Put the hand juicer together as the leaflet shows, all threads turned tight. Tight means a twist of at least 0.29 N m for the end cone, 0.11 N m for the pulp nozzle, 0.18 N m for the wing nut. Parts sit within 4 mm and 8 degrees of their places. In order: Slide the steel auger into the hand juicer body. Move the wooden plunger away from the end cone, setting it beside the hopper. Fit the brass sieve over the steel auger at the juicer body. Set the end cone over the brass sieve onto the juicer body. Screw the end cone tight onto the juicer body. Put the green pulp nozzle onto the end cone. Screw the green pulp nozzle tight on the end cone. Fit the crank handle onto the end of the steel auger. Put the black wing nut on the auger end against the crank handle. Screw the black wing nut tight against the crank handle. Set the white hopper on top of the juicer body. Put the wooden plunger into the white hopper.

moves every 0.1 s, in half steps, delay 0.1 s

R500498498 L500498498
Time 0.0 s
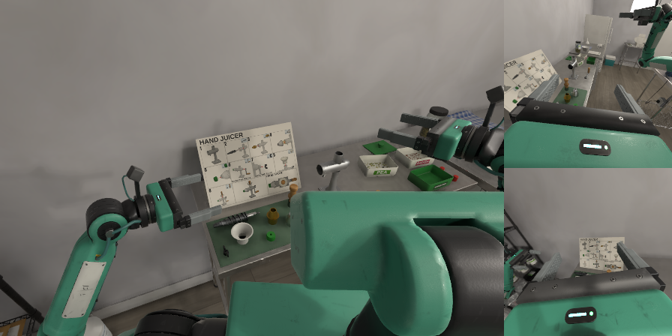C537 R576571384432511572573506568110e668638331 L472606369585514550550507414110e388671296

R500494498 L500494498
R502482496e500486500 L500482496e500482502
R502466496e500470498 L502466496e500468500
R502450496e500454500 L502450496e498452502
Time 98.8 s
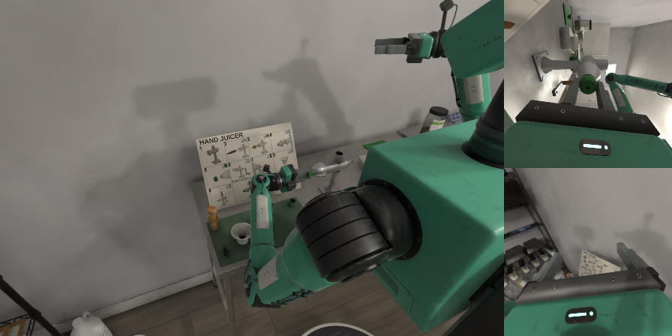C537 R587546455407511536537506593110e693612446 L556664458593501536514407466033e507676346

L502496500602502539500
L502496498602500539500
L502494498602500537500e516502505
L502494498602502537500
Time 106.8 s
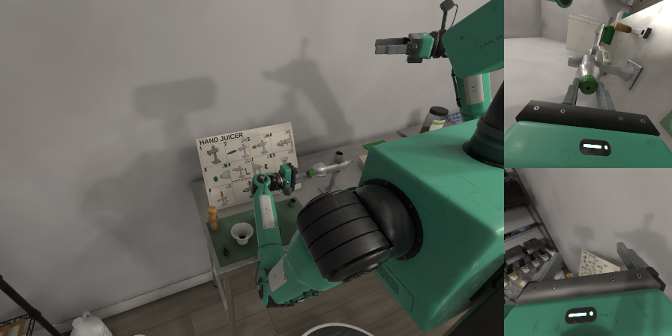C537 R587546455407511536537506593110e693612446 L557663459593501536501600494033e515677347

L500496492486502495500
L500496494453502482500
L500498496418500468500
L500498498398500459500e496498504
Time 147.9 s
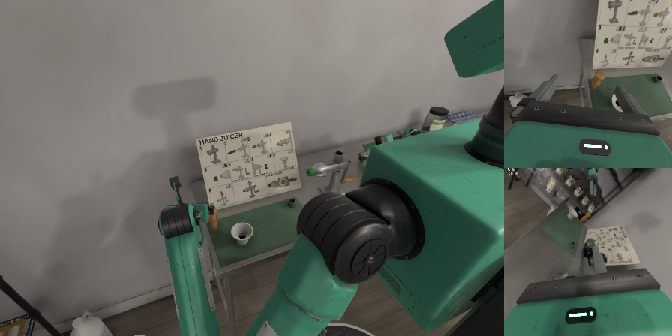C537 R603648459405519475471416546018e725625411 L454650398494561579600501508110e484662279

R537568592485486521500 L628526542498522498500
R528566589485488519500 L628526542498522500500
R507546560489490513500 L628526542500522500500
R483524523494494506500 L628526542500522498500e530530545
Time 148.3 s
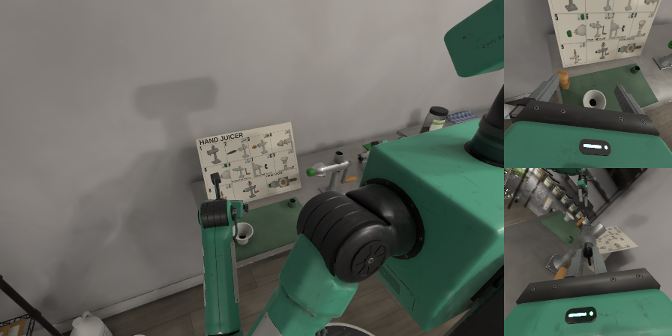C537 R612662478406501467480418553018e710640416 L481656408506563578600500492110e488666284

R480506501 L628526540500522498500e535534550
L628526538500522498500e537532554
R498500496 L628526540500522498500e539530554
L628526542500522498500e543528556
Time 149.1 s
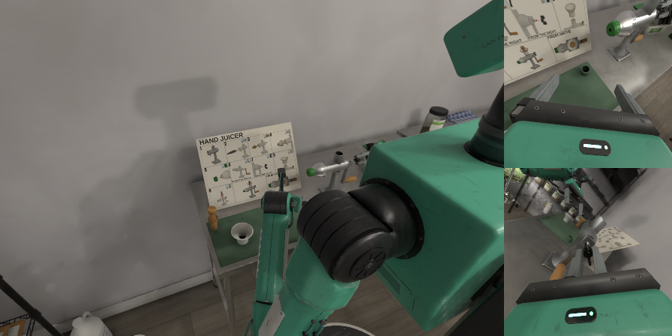C537 R609664479406499465480418554018e704644419 L534668426530562573593499462110e505679304

L626526540502522498500e553514555
L626526540504522498500e553512555
L626526540504522498500e553510555
L626526540504522498500
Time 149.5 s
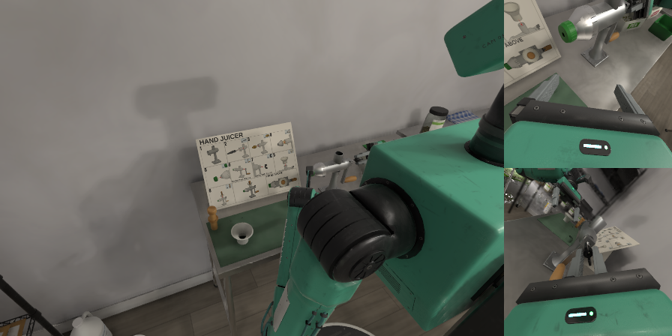C537 R609665479406499465480418554018e704644419 L564674436543560567585499447110e519682318

L626526540504522498500
L624526540504520496500
L624526540506520496500
L622526540506520496500e553492559
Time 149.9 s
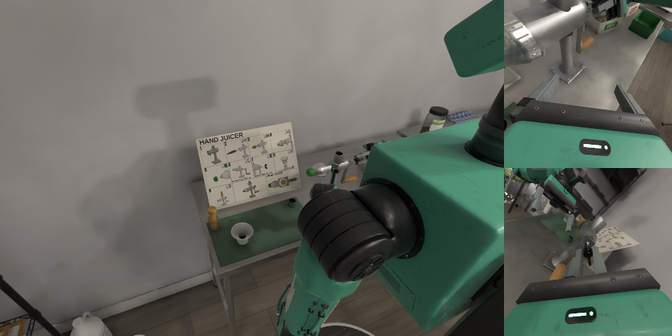C537 R609664479406499465480418554018e704644419 L587679443553557562577499436110e526683327

L622524540506520498500e555488563
L620524540504520498500e553484565
L602522533504518498500
L577516524502514496500e521484553
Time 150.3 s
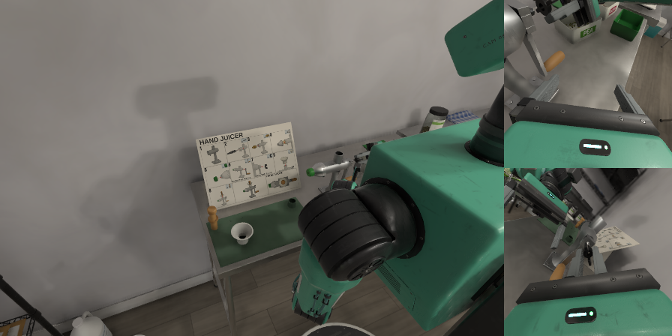C537 R609664479406499465480418554018e704644419 L616685453563554555565500424110e540679343

L543508512e504490536
L512502503500502498500
R498496496
hold
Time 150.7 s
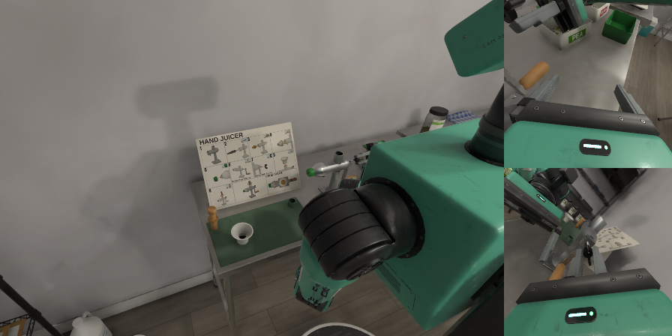C537 R609664479406499465480418554018e704644419 L622686454566553553563500422110e540678347

hold
hold
L496500498
L494500496
hold
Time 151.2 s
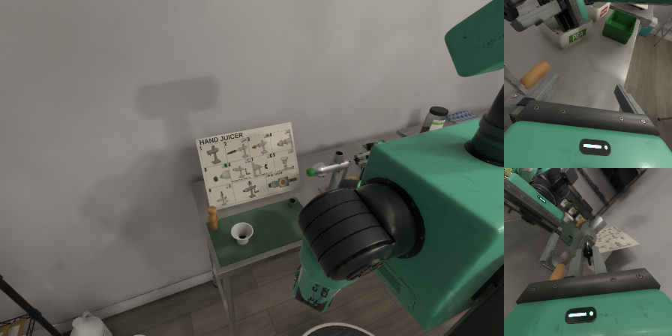C537 R609664479406499465480418554018e704644419 L621686455566553553563500422110e540678347

R498498496
hold
L500498498
R494496494 L496502502
R483494487500502500500 L491508510
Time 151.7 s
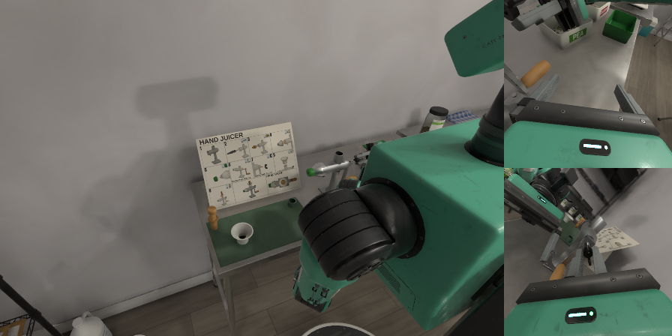C537 R609664479406499465480418554018e704644419 L621687454566553553563500422110e539678347

R479494485 L485512517502500500500
R486496491 L485510517
L489506517
L493500514
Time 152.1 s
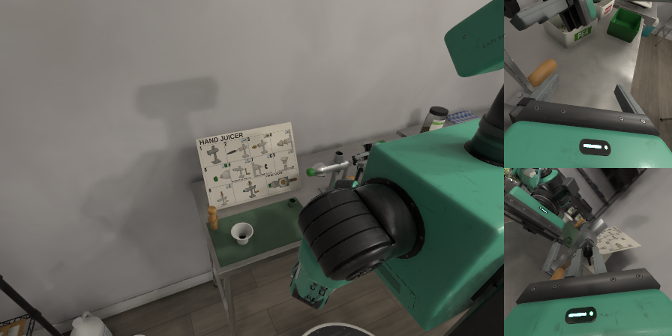C537 R606664477406499466481418554018e704645418 L618689459566553554563500422110e537678349

L494498510
R500498496
hold
hold
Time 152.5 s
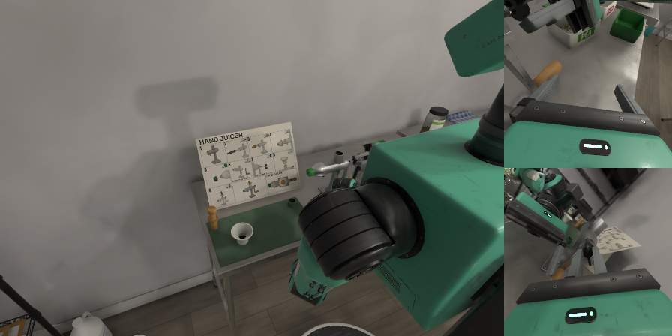C537 R606664477406499466481418554018e704644418 L617689460566553554563500422110e537677351

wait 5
R498498496
R494498494
R490498494
R488498493
R486496493
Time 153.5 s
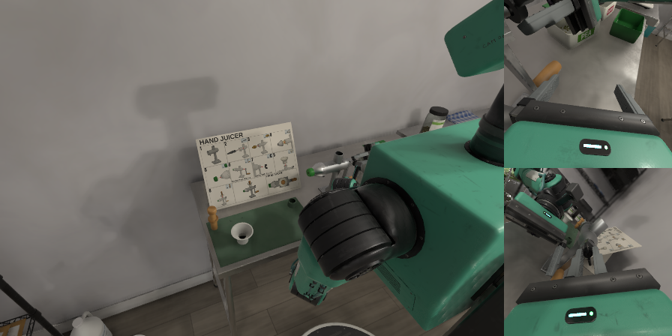C537 R605664477406499465481418554018e704645418 L618689460566553554563500422110e537677351

R488498493
R488498493
R488498493
R490498493
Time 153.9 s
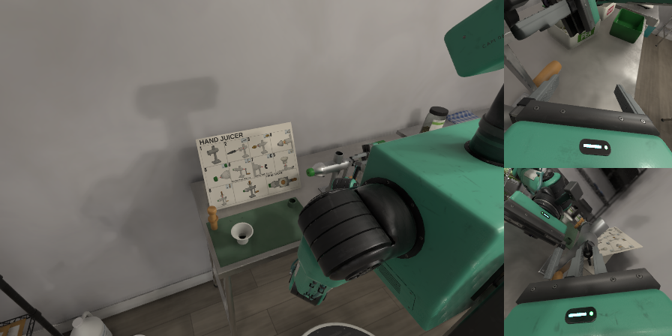C537 R602664476406499466481418554019e703645418 L617689460566553554563500422110e537677351

R500498496
hold
hold
hold
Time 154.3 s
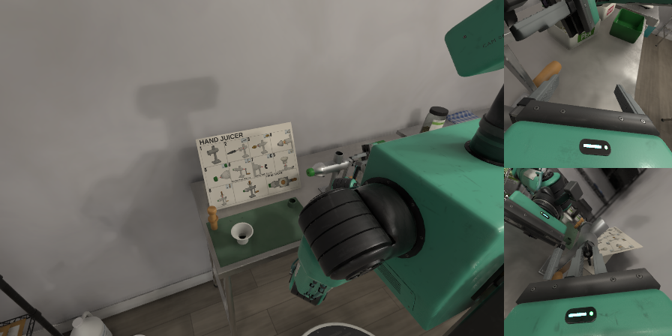C537 R602664476406499466481418554018e703646418 L617689460566553554563500422110e537677351

hold
hold
R498498496459500484500
R496498496416500468500
R496498496396500459500
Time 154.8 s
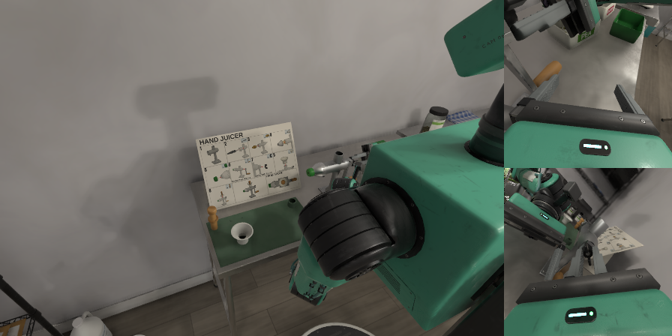C537 R602664476406499466478425562018e704645418 L618689460566553554563500422110e537677351

R496498496394498459500
R496498494392498459500e509466524
R496498494392498457500
R496498494392498457500
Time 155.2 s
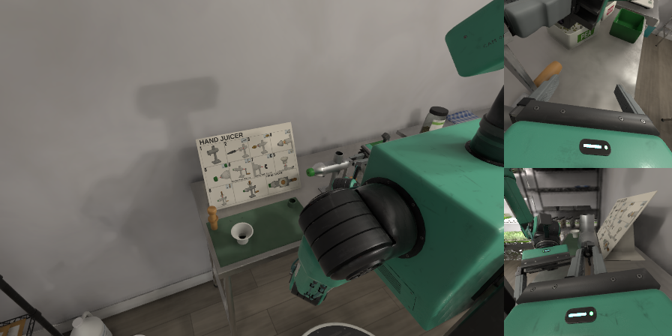C537 R602664476406499466466496594018e706639422 L618689460566553554563500422110e537677351

R496498494394498459500
R496498494394500459500
R496498494394498457500
R496498494392498457500e501468522
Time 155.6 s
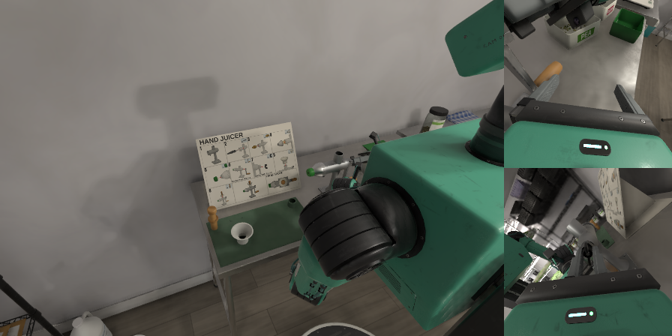C537 R603664476406500466476570567018e708632425 L618689460566553554563500422110e537677351

R498498496392498459500
R500498496394500459500
R500498496394498459500
R502498496394498459500
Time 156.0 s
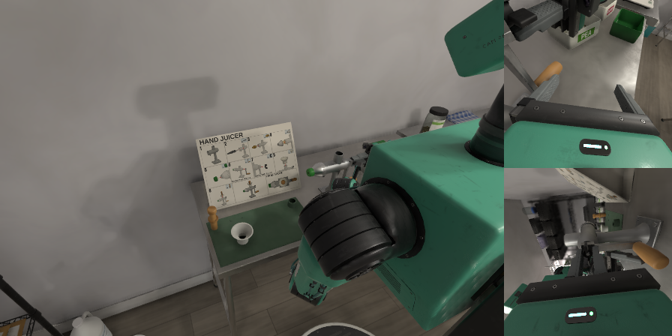C537 R603664476406501466502600497018e709626429 L617689460566553554563500422110e537677351

R502498498400498461500
R502498498437500473500e497480514
R502498498475500489500
hold
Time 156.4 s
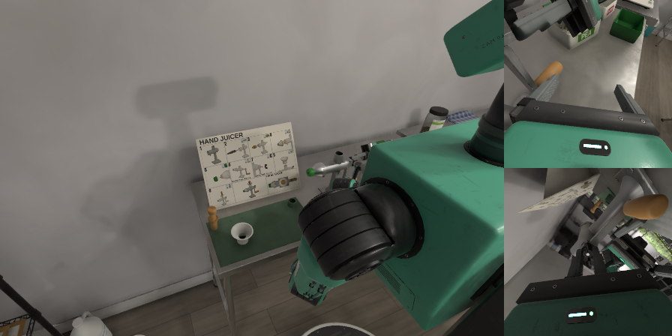C537 R603664476406501465524573436018e709621432 L617689460566553554563500422110e537677351

hold
R502500498504498502534
R502500498512500503500
R502500498545500516500
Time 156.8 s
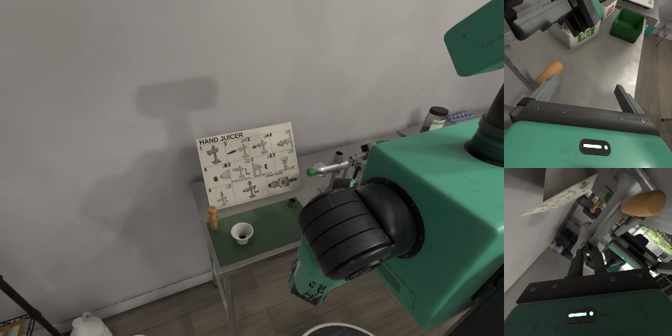C537 R603664476406500465524573436018e708622432 L617689460566553554563500422110e537677351

R500496498580500530500
R498498496598500537500
R498498496600502539500
R498498498602502539500e496524490
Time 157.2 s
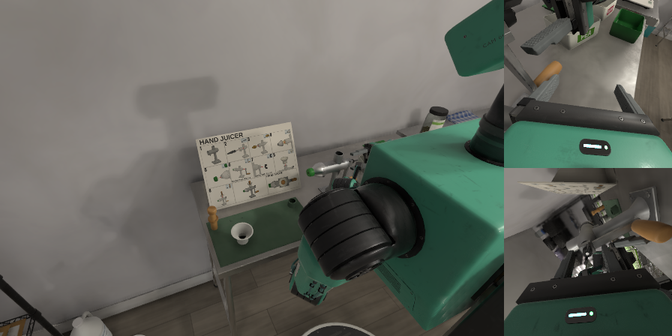C537 R603664476406501465509597478052e709625430 L618689460566553554563500422110e537677351

R498498498602500539500
R498496498600500539500
R498498496600500539500
R498496496600500539500
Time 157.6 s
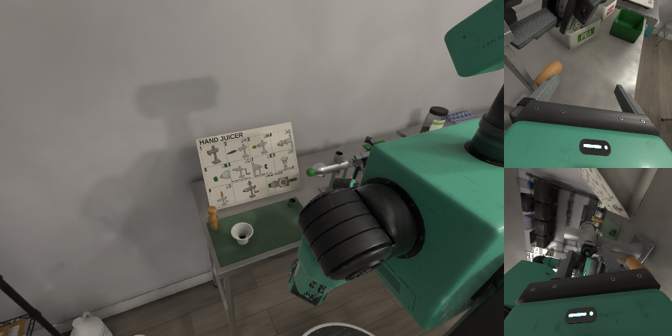C537 R603664476406501465483586548052e708630427 L617689460566553554563500422110e537677351

R498496496600500539500
R498498498600500539500e489526489
R498498498602500539500
R498498498600500539500
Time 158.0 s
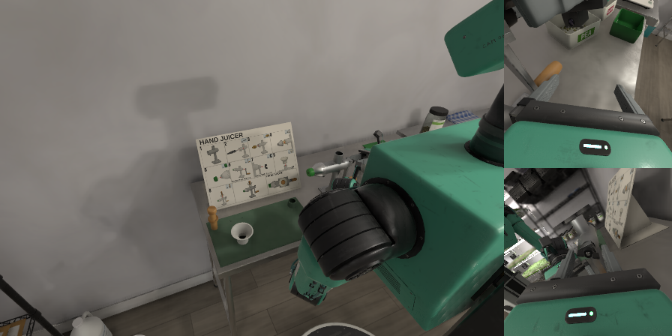C537 R603664476406500465466517592052e707637423 L617689460566553554563500422110e537677351

R498498496600500539460
R500498498600502537460
R498498496596500535460e487524487
R500498496563500523500
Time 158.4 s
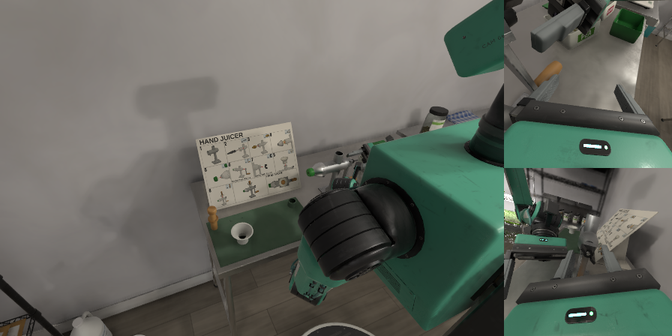C537 R603664476406500465470452582052e705642420 L617689460566553554563500422110e537677351

R498496498520500509500
R498498498467500488467
R498498496424500470500
R498498496402500463500
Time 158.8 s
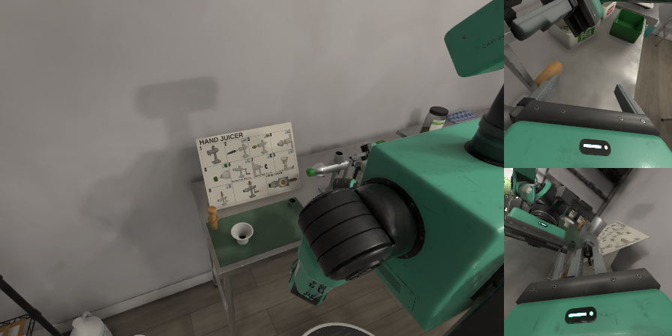C537 R603664476406500465473436572018e704643419 L618689460566553554563500422110e537677351

R498498496396500461500
R498498496398498461500e509466522
R498498496398498459500
R498498496398498461500
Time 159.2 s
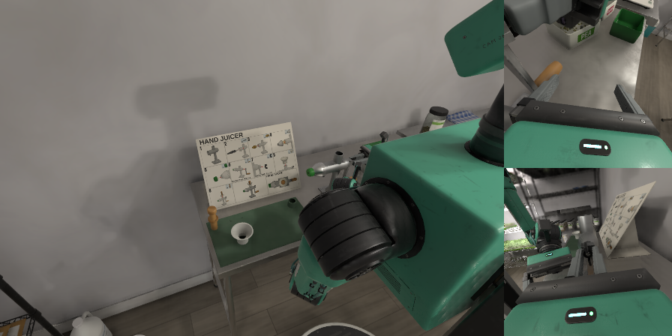C537 R603664476406500466466506594018e707638423 L618689460566553554563500422110e537677351

R498498496398498461500
R498498496398498461500
R498498494398498459500
R498498494398498461500e501472520
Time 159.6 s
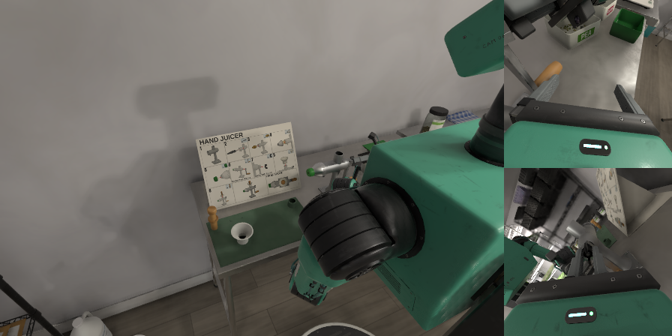C537 R603664476406500466480581555018e708631427 L618689460566553554563500422110e537677351

R498498494398498461500
R498498494398498461500
R498498494398498461500
R498498494398498459500
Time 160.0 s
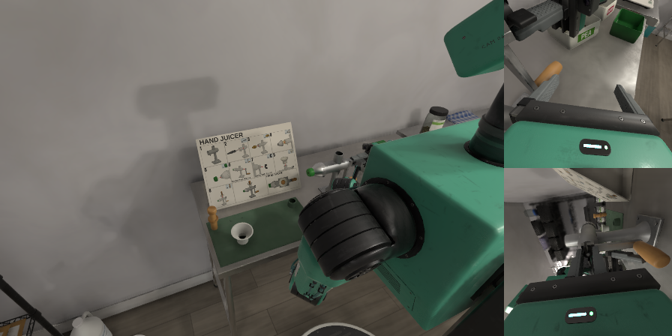C537 R603664476406500466502600494018e709626429 L618689460566553554563500422110e537677351

R498498494406498463500
R498498494439498477500
hold
R498498496496498498500
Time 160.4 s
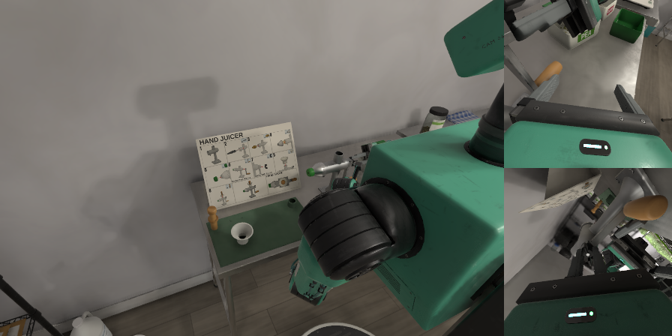C537 R603664476406500466523573436018e709622432 L618689460566553554563500422110e537677351

hold
hold
R498498494504500500534
R498498494512500503500
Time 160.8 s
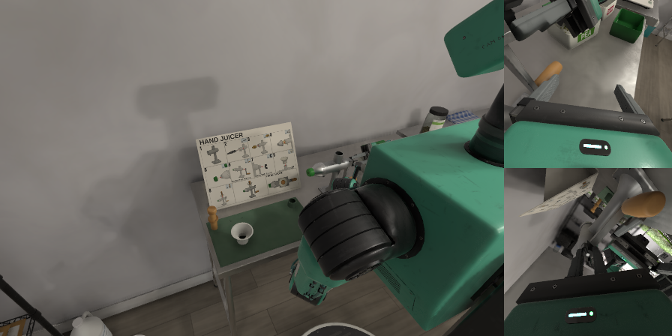C537 R603664476406500465524573436018e709622432 L618689460566553554563500422110e537677351

R498498496545500518500e496506498
R498496498580500530500
R500496500598500537500
R500498498600500539500
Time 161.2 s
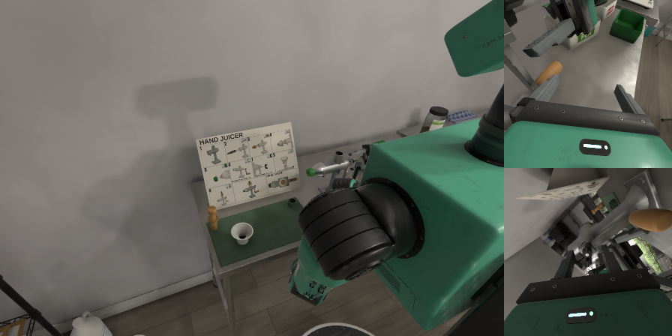C537 R602664476406500465512594469052e709625430 L617689460566553554563500422110e537677351

R500498498602502539500
R498498496600502539500
R498498496602500539500e495524488
R498498498600500537500
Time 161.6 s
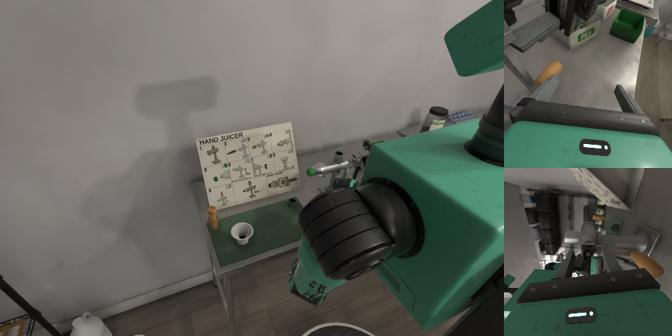C537 R602664476406500465489594531052e708629428 L618689460566553554563500422110e537677351

R500496498600502539500
R500498496600500539500
R500498496600500539500
R498498498602500539500e489524489
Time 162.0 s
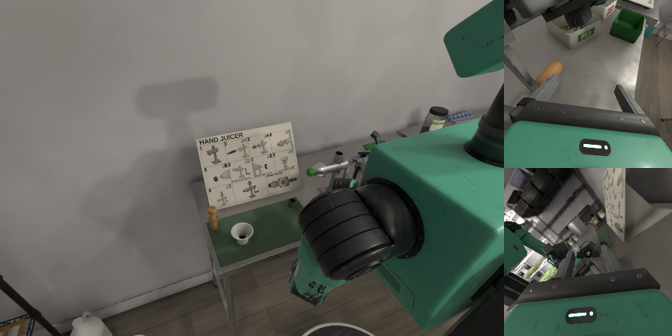C537 R603664476406500465469545584052e708635424 L617689460566553554563500422110e537677351

R498498498600502537500
R498498498600502537460
R500498496600500539460
R500498496596500535460
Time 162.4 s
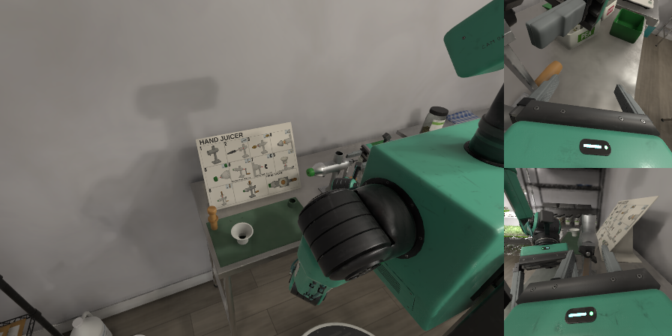C537 R602664476406500466467470589052e706640421 L617689460566553554563500422110e537677351

R500498498563500523476
R498498496522500509500
R498498496467500488500
R498498496423500472500e507474518
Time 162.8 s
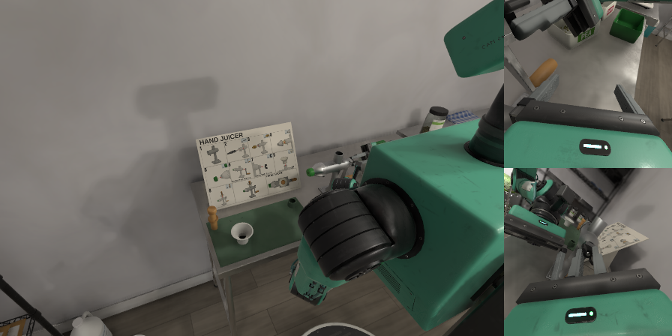C537 R602664476406500465476428565018e704644419 L617689460566553554563500422110e537677351

R498498496402498463500
R498498496398498461500
R498498496398498459500
R498498496398498459500
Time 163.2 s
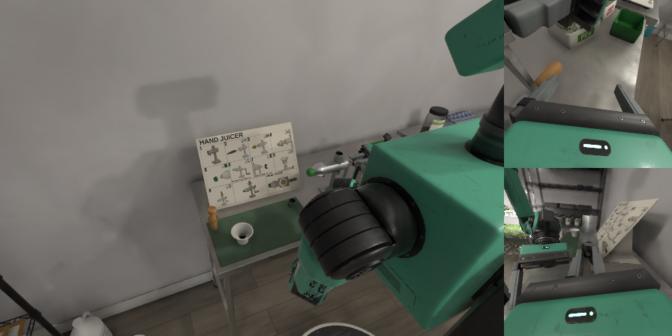C537 R603664476406500465466486593017e706639422 L618689460566553554563500422110e537677351

R498498496398498459500
R498498496398500461500e505470520
R498498494398500461500
R498498494398498459500
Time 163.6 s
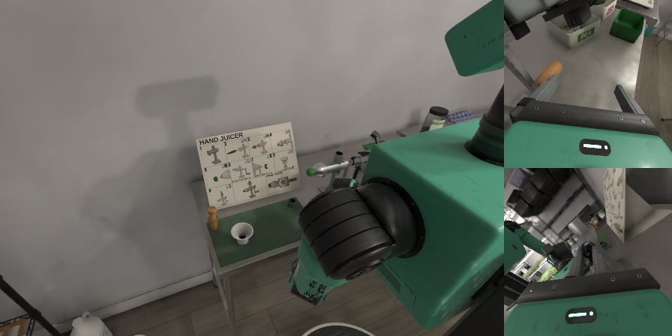C537 R603664476406500466472561575017e708633425 L618689460566553554563500422110e537677351

R498498494398498461500
R498498494398498461500
R498498494398498461500
R498498494398498461500e497472522
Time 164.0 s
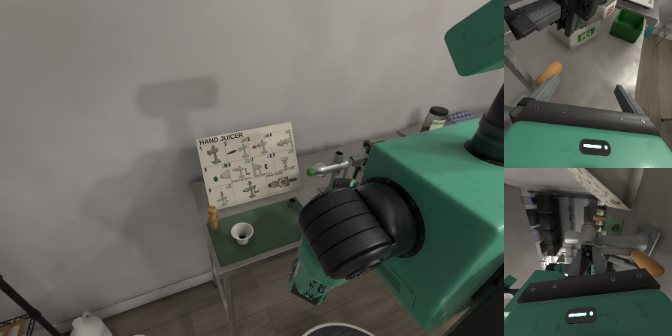C537 R603664476406500466495599512017e709628428 L618689460566553554563500422110e537677351

R498498494398498461500
R498498494406496463500
R498498494439498475500
hold
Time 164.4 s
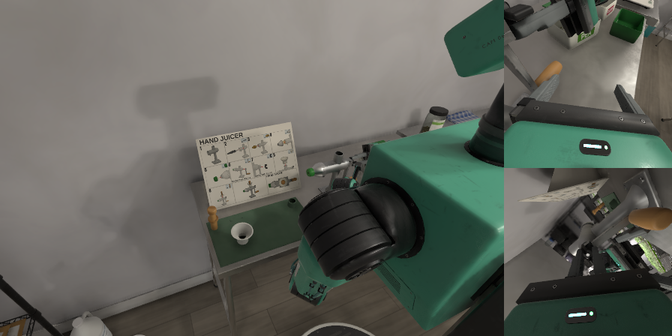C537 R603664476406500466522576439017e709622432 L618689460566553554563500422110e537677351

hold
hold
R498498496500500500500
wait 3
R498498498500500500500
hold
hold
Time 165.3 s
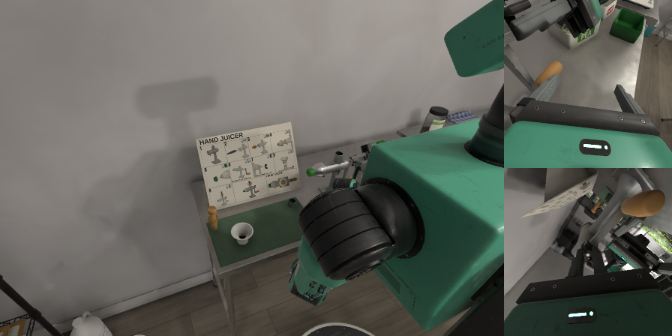C537 R603664476406500466523572435017e709622432 L618689460566553554563500422110e537677351

hold
R498498496504500502535
R498498494514498505500
R498498496547498518500
R498496498580500530500
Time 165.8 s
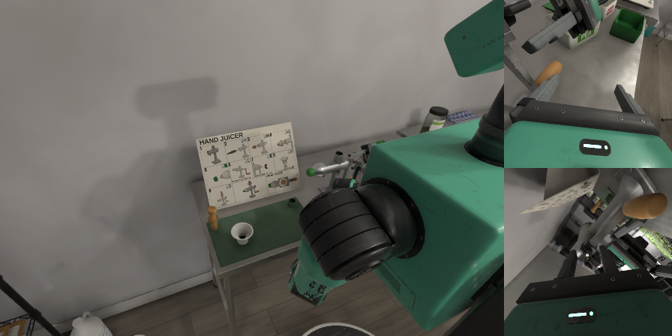C537 R602664476406500465522578441052e709622432 L617689460566553554563500422110e537677351

R500498496596502535500
R500498496600502537500
R500498498600500539500e496522490
R498498498602500539500
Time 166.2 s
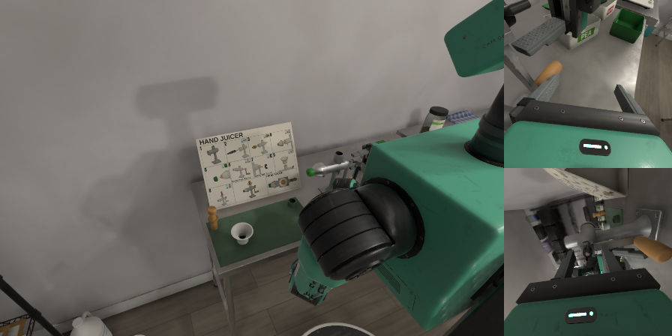C537 R602664476406500465499600504052e709627429 L618689460566553554563500422110e537677351

R498496498600500539500
R498498496600500539500
R500498498602502539500
R500498496602502539500
